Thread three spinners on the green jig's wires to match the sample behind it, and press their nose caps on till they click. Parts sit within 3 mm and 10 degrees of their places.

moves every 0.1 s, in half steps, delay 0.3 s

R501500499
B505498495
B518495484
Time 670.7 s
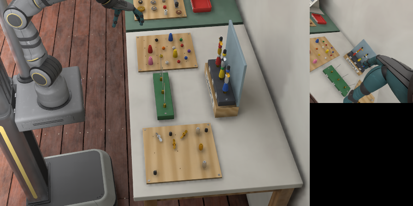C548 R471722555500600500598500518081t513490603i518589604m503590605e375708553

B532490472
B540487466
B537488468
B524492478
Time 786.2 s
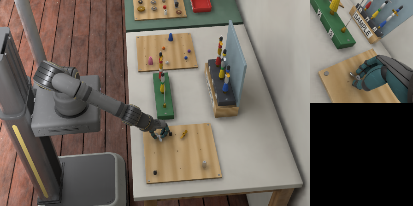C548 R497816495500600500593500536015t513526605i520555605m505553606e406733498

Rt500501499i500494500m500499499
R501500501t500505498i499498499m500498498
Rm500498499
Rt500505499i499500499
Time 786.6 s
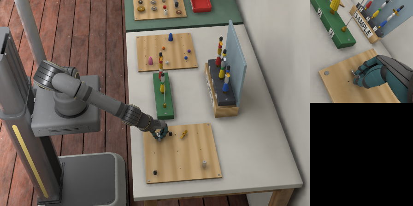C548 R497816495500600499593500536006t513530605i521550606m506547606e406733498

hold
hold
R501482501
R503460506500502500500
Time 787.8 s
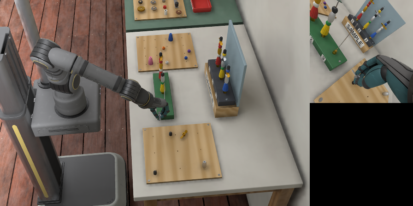C548 R498794507501600499596500528006t513531605i520550605m506548606e403722514

R511414612501516501500
R513426621500516500500
R514450629501516499500
R513474630501514499500
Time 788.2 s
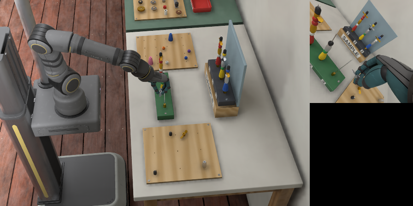C548 R499779521500600499598500520006t513531605i520550605m506548606e399717528

R511498609501512499500
R508510581
R506512545
R503508520501502501500
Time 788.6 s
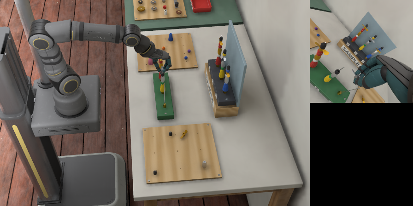C548 R501769545500600499599500510006t513531605i520550605m506548606e398717533

hold
hold
hold
R501500499501492499500
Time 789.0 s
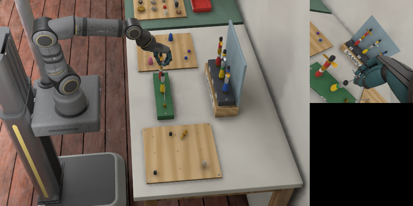C548 R502771553500600499600500507006t513531605i520550605m506548606e399716535

R501500499501482499500
R500502497500470500500
R500504497500462500500
R500506497500462500500
R500512497500466500500e508502486
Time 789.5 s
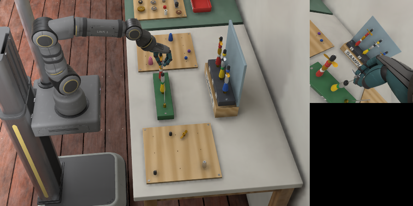C548 R502771553500600500600500509006t513531605i520550605m506548606e400716535

R500524497
R500536497
R500546497
R501548499
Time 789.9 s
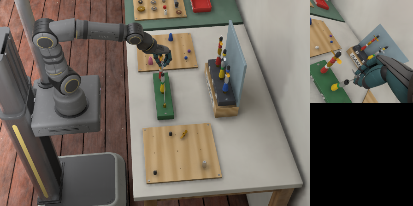C548 R502772553500600500596500529006t513531605i520550605m506548606e401716534

R500534500
R501518499
hold
hold
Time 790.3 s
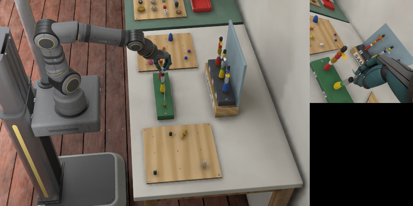C548 R502778552500600500593500535006t513531605i520550605m506548606e402716533

hold
R500500500t500503499m500499499
R500502500t500501500i500499500m500499500
Rt500499500i500501500m500501500
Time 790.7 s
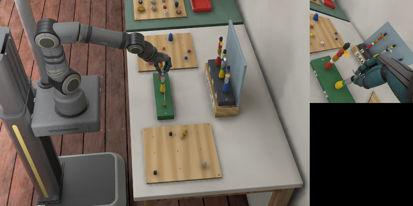C548 R502781552500600500594500535006t513531605i520550605m506548606e403716534

R501502499t500499500i500501500m500501500
R501500499t500498500i500502500m500502500
R501494499t500497500i500503500m500503500
R501478501t500494500i500506500m500507500
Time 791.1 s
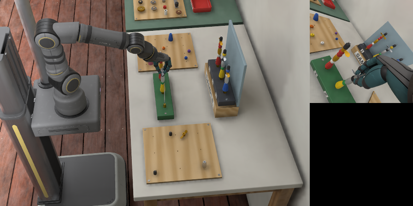C548 R502781552500600500594500535007t513530605i520551606m506548606e402716534

R502458507t500489500i500510500m500511500
R500434531t500488500i500511500m500512500
R501420562i500507500
R500434598m500504499
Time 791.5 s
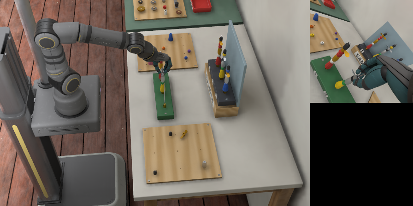C548 R502781552500600500594500535011t513528605i520553606m506551606e402716533

R499464622500504500500
R500498634500506500500
R500520637500506500500
R500538637503506500500
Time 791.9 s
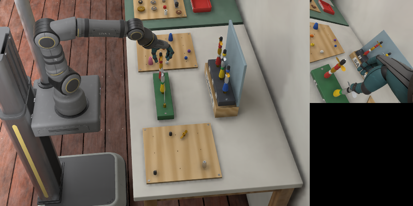C548 R502769561500600499594500535035t513516605i520564606m506563606e402716534

R499554633503506500500
R499570624503506500500
R500582615501506499500
R500598600500506500500
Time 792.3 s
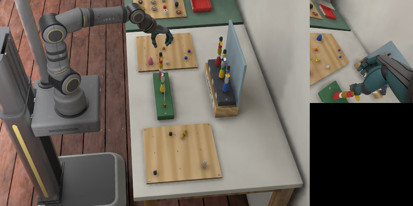C548 R502770581500600499595500532036t513515605i520564606m506563605e406716541

R501610588500506500500
R501622571501506499500i500499500
R499622555501506499500e533528575
R499606535e523526565
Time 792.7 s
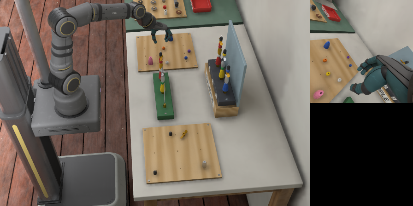C548 R501781602500600499596500529036t513515605i520564606m506564605e414717552

R499580521
R500546508
R501520501
hold
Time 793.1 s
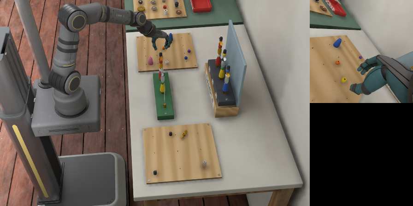C548 R501802614500600499597500525036t513515605i520563606m506564605e420721564

hold
hold
R501512501501502501500t500506500i500494500m500496501
R503526503
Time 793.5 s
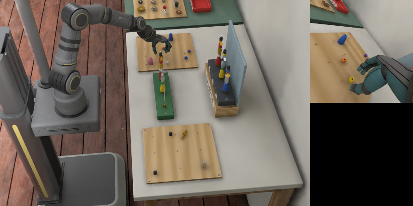C548 R501810616500600500597500525036t513515605i520563606m506564605e421723568

R503536503t500506500i500494500m500495500
R501534501t500506500i500494500m500494500
R501524499t500506500i500494500m500494500
R501512499t500505500i500493500m500494500
Rt500506500i500493500m500494500
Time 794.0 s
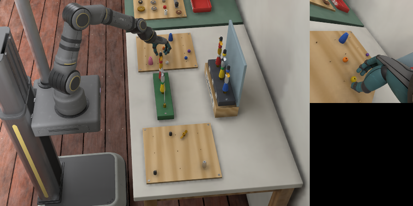C548 R501813617500600500597500524026t513520605i520558606m506560606e422724569

Rt500506499i500493499m500494499
Rt500506499i500493499m500494499
Rt500504499i499497499m500498499
hold
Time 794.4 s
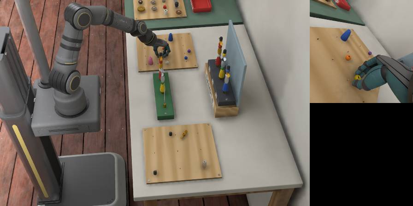C548 R501816617500600500597500524014t513526605i520551606m506553606e423725571

hold
R500480497
R500458494
R500422483500504500500
